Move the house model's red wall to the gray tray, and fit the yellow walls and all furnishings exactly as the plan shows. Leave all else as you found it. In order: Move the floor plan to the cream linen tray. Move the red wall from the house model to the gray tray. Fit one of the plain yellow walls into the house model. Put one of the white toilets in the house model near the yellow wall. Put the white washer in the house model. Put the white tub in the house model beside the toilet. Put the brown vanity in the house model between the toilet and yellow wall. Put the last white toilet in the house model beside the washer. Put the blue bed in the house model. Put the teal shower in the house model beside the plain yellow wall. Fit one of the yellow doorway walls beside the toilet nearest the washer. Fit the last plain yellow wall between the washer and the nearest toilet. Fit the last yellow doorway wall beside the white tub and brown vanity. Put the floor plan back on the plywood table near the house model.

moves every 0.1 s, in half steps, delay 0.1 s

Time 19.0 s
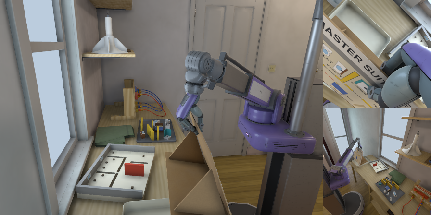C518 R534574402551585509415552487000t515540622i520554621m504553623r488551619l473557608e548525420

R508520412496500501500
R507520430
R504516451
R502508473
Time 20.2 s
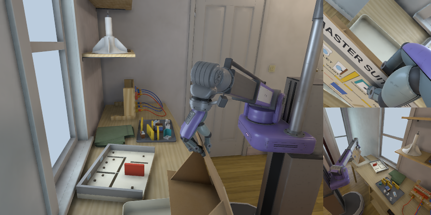C518 R536579383551586508415552486000t515540622i520554621m504553623r488551619l473557608e549529405

hold
R500498502
hold
R500510502500498500500t500513495m500495497
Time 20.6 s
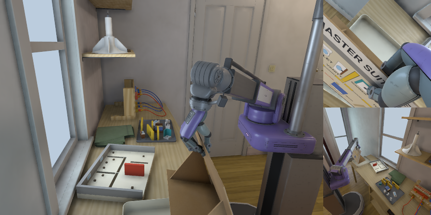C518 R535579383551586508415552487000t515540622i520554621m504553623r488551619l473557608e548529406

R498530500500494500500
R496548499498490500500
R496556499496486499500
R496552501496486499500
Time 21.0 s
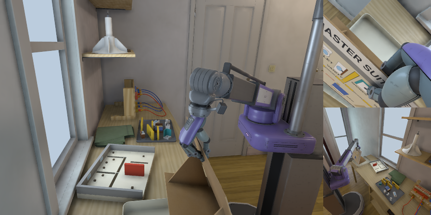C518 R535588382551586510417552480000t515540622i520554621m504552622r488551619l473557608e548537406

R496540501498490500500
R498524500
R500510502
hold
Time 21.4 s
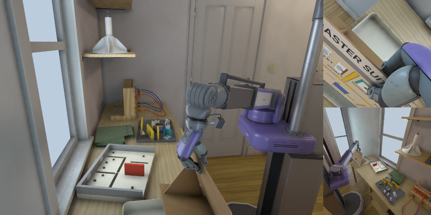C518 R534595382550586512418552476000t515540622i520554621m504552622r488551619l473557608e547542406

hold
hold
R496506501
R492514499
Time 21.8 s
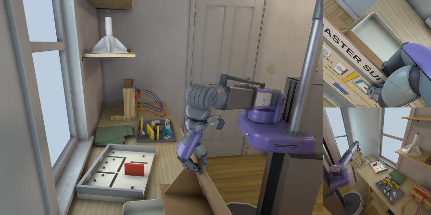C518 R534595382550586512418551476000t515540622i520553621m504552622r488551619l473557608e547543406

R484518499
R477514498
R473512498
R473512498
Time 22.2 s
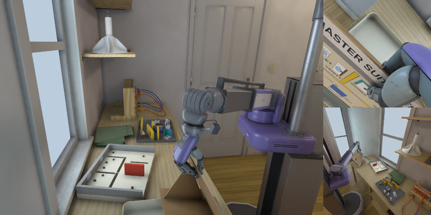C518 R530599382550586512418552476000t515540622i520553621m504552622r488551619l473557608e542546405

R473510498
R477508498
R488504500
hold
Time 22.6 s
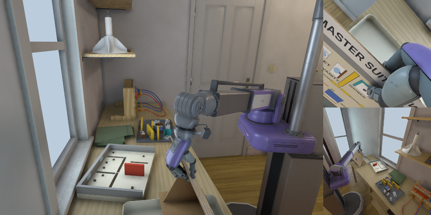C518 R525601381550586512418552476000t515540622i520553621m504552622r488551619l473557608e538548404

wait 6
Rt500507497i500497499m500498499
Rt499500500i500501500m500499500r500499500
Rt500499500m500501500r500501500l500501500
hold
Rt500499499i500501500m500501499r500502500l500502500
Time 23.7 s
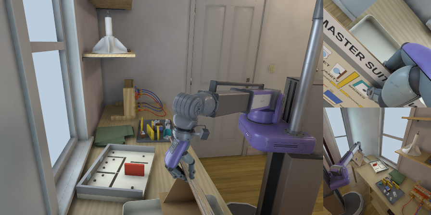C518 R525601381550586512418551476002t515538622i520555621m504554622r488552619l473558608e538548404

Rt500499500m500502500r500502500l500502500
Rt500495500i500505501m500505500r500506500l500506500
Rt500492500i500509501m500510500r500510500l500508500
Rt500490500i500511501m500512500r500508500l500509500
Rt500491500i500510501m500511500r500511500l500509500
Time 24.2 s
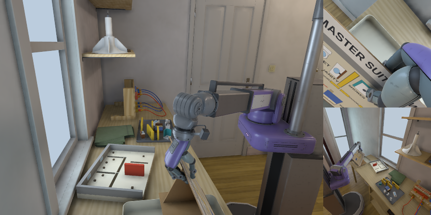C518 R525601381550586512418551476014t515532622i520561622m504561622r488560619l473565608e538548404

Rr500509500
Ri501504500
hold
hold
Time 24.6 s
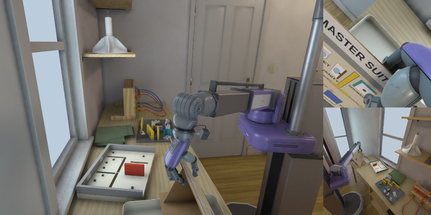C518 R525601381550586512418551476029t515525622i521570623m504570622r488570619l472572608e538548404

hold
hold
R492480499
R481462497
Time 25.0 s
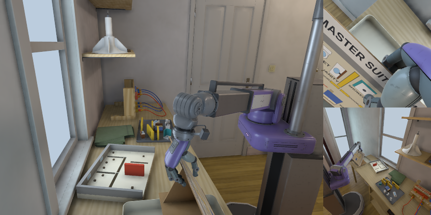C518 R523599380550586512418551476030t515525622i521570623m504570622r488570619l472572608e538547404

R467440497
R461428496
R461428496
R469440497
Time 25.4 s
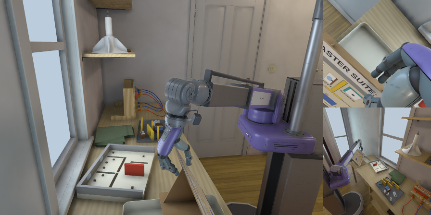C518 R517587379550586512418551476030t515525622i521570623m504570622r488570619l472572608e531535402

R482464499
hold
hold
hold
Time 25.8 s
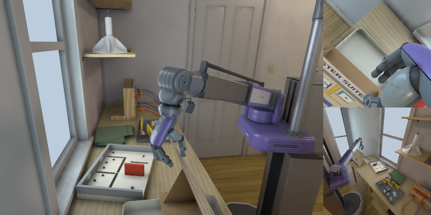C518 R514583379550586512418551476030t515525622i521570623m504570622r488570619l472572608e528531401

Rt500499500i500502500m500501500
Rt500492502i500510501m500506502r500496499l500499500
Rt500480502i501522499m501517502r501481491l502489499
Rt500472501i502527497m502528501r502471479l507471488
Rt500473499i502524496m502529499r503468466l509464472
Rt500482498r502481473l506474470
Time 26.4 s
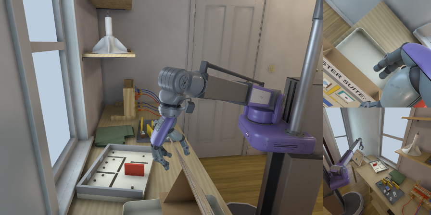C518 R514583379550586512418551476083t515499624i523598621m506596624r489542600l478545598e528531401

Rr502491484l503488475
hold
Rr500499497l502499495
R492502515500496500500r500498494l501499496
